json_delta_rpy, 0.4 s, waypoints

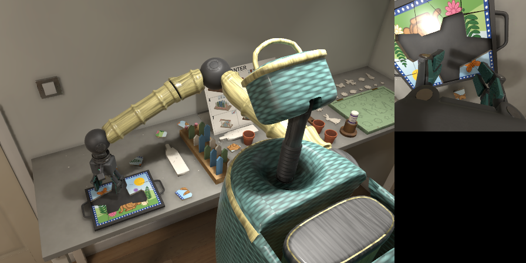R 603 337 64, 0 0 -100, 61 79 0, 75. Base. Camera -345 460 1057, 68 -37 -63, -49 -87 -1

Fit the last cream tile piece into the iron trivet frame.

{"arm": {"position": {"x": 59.1, "y": -70.1, "z": 0.6}, "rotation": {"roll": 0.1, "pitch": 0.0, "yaw": -38.7}}, "base": {"forward": 0.1, "left": 0.0, "turn_left": 0.0}}
